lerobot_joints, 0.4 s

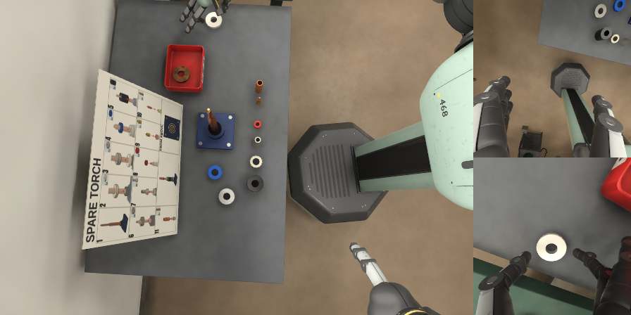R joints 91 50 -114 53 -71 15 73, 586 -533 40, -1 0 -100, 93 37 -1, 66, tips 0 -43 145, 23 102 129, 0 41 146, -23 101 131. L joints 161 56 -125 138 -83 43 -108, 339 275 345, 0 0 -100, 0 -100 0, 126, tips 0 76 145, 23 -74 147, 0 -74 147, -23 -74 147. Torso joints 687. Base. Camera 556 78 880, -1 -14 -99, -100 9 0
{"right_j1.pos": 90.7, "right_j2.pos": 50.1, "right_j3.pos": -114.4, "right_j4.pos": 52.7, "right_j5.pos": -71.1, "right_j6.pos": 14.6, "right_j7.pos": 73.1, "right_grip.pos": 52, "right_thumb_x.pos": 0.0, "right_thumb_y.pos": -42.7, "right_thumb_z.pos": 145.0, "right_index_x.pos": 23.0, "right_index_y.pos": 102.4, "right_index_z.pos": 129.2, "right_middle_x.pos": 0.0, "right_middle_y.pos": 41.0, "right_middle_z.pos": 146.5, "right_ring_x.pos": -23.0, "right_ring_y.pos": 100.8, "right_ring_z.pos": 130.9, "left_j1.pos": 160.9, "left_j2.pos": 56.5, "left_j3.pos": -125.0, "left_j4.pos": 138.2, "left_j5.pos": -83.4, "left_j6.pos": 43.5, "left_j7.pos": -107.6, "left_grip.pos": 100, "left_thumb_x.pos": 0.0, "left_thumb_y.pos": 75.7, "left_thumb_z.pos": 144.9, "left_index_x.pos": 23.0, "left_index_y.pos": -74.1, "left_index_z.pos": 146.5, "left_middle_x.pos": 0.0, "left_middle_y.pos": -74.1, "left_middle_z.pos": 146.5, "left_ring_x.pos": -23.0, "left_ring_y.pos": -74.1, "left_ring_z.pos": 146.5, "t1.pos": 686.9, "forward.pos": 0.0, "left.pos": 0.0, "turn_left.pos": 0.0}

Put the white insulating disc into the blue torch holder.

{"right_j1.pos": 87.5, "right_j2.pos": 48.7, "right_j3.pos": -114.2, "right_j4.pos": 50.2, "right_j5.pos": -68.7, "right_j6.pos": 15.1, "right_j7.pos": 72.7, "right_grip.pos": 32, "right_thumb_x.pos": 0.0, "right_thumb_y.pos": -34.6, "right_thumb_z.pos": 145.1, "right_index_x.pos": 23.0, "right_index_y.pos": 102.4, "right_index_z.pos": 129.3, "right_middle_x.pos": 0.0, "right_middle_y.pos": 33.6, "right_middle_z.pos": 146.5, "right_ring_x.pos": -23.0, "right_ring_y.pos": 102.5, "right_ring_z.pos": 129.2, "left_j1.pos": 160.9, "left_j2.pos": 56.5, "left_j3.pos": -125.0, "left_j4.pos": 138.2, "left_j5.pos": -83.4, "left_j6.pos": 43.5, "left_j7.pos": -107.5, "left_grip.pos": 100, "left_thumb_x.pos": 0.0, "left_thumb_y.pos": 75.8, "left_thumb_z.pos": 144.9, "left_index_x.pos": 23.0, "left_index_y.pos": -74.1, "left_index_z.pos": 146.5, "left_middle_x.pos": 0.0, "left_middle_y.pos": -74.1, "left_middle_z.pos": 146.5, "left_ring_x.pos": -23.0, "left_ring_y.pos": -74.1, "left_ring_z.pos": 146.5, "t1.pos": 686.9, "forward.pos": 0.1, "left.pos": 0.1, "turn_left.pos": 0.0}
